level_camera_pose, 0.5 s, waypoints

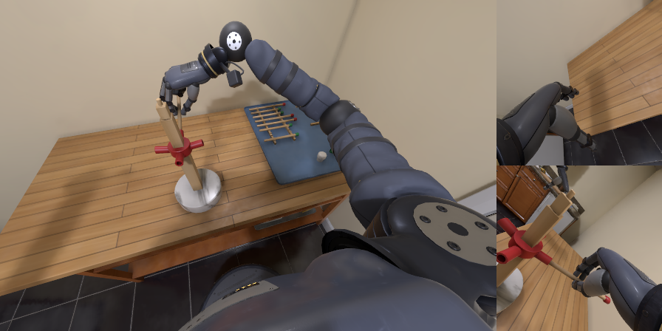R -190 264 404, -38 92 5, -88 -35 -31, 5, tips 14 37 125, 20 57 125, 4 57 124, -10 40 66, -21 39 60. L -519 273 48, 0 100 0, 42 0 -91, 96, tips 15 12 123, 21 -106 124, 4 -106 125, -13 -107 122, -28 -104 102. Base. Camera 507, 0 78 62, 100 0 0
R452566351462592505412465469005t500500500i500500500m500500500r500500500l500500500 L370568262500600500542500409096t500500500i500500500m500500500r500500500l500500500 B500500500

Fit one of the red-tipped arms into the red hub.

R454564351462592505412465469014t500495500i499505500m500505500
